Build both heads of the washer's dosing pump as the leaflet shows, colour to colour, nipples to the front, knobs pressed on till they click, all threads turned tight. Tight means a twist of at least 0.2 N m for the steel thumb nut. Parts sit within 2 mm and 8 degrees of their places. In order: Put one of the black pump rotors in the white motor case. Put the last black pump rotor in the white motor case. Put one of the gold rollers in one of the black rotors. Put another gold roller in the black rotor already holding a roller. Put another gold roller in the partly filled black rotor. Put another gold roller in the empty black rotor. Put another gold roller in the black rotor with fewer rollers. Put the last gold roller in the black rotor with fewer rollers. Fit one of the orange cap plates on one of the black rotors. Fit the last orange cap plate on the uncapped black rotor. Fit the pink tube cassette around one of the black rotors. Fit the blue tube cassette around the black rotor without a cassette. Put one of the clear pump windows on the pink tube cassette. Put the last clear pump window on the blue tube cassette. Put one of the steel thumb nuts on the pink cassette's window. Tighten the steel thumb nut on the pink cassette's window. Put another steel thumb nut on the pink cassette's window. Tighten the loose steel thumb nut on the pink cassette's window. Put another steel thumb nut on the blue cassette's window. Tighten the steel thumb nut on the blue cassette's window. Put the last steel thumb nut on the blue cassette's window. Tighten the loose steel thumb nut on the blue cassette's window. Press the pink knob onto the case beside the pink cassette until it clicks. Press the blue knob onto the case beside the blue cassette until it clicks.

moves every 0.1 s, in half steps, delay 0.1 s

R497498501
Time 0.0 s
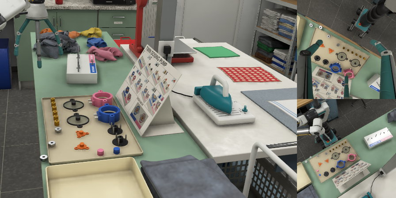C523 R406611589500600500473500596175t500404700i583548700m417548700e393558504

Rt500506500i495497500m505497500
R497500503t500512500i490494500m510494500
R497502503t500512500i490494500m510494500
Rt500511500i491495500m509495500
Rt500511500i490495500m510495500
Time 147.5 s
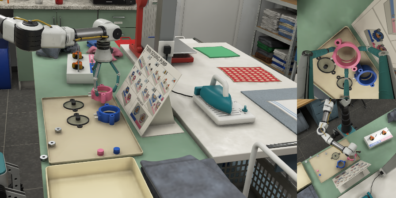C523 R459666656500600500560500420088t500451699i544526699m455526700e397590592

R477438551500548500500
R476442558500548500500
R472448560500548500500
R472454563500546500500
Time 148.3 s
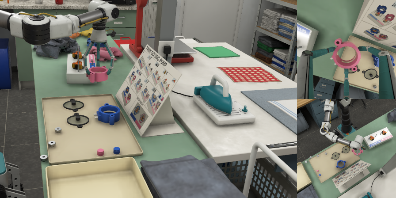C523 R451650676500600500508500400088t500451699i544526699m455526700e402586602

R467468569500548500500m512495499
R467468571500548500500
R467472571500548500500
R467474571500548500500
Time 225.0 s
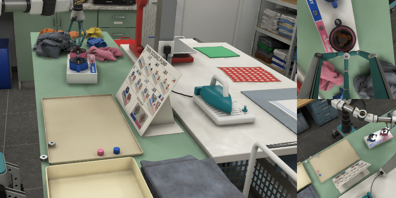C523 R407655790500600500429500570020t500484699i514508699m485508699e382583703

R496498500500636500500
R497498501500630500500
R497498501500592500500
R497498501500550500500t500509497i488496496m512493496
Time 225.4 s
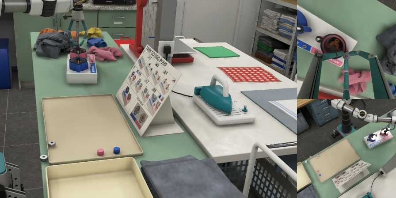C523 R407655790500600500499500600020t500484699i514508699m484508699e382584703

hold
hold
hold
R497498501500492500500t500507498i491497497m509494497
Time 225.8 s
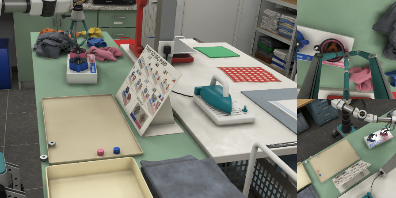C523 R407655790500600500512500599021t500484699i514509699m485509699e382584703

R497498501500478500500t500502499i497499499m503498499
R497498501500442500500t500499500i501500500m499500500
R497498501500406500500t500499500i501500500m499501500
R496498500500380500500t500499500i502501500m499502500
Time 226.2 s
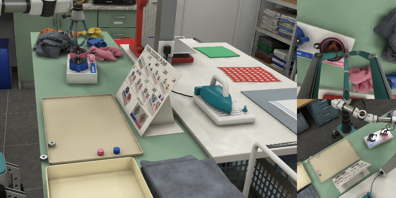C523 R407655790499600500493500600024t500482699i515509699m483508699e382583703

R496498500501368498500t500498500i502501500m499502500
R496498500501366498500t500497500i503502500m497502500
R498498499501366498500m498501500
R498498499498366499500t500498500i502501500
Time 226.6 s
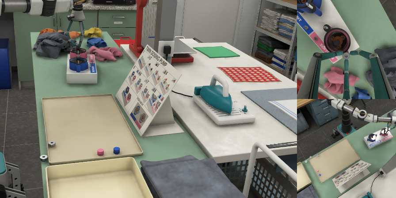C523 R407655790500600501427499568030t500479699i518511699m480511699e382583703

R497498498498366499500
R496498500500366500500t500499500i501500500
R496498500500366500500
R498498499500366500500
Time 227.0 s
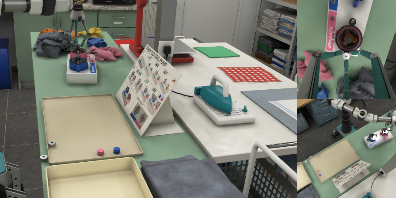C523 R407655790500600500400500496032t500478699i519512699m480511699e382582704

R497498501500366500500
R496498500500366500500
R496498500500366500500
R497498498501364498500
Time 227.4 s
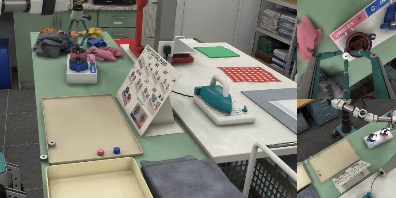C523 R407655790500600500432499427032t500477699i519512699m480511699e382582704

R498498499500364500500
R498498499500366500500
R497498501500366500500
R496498500502366501500
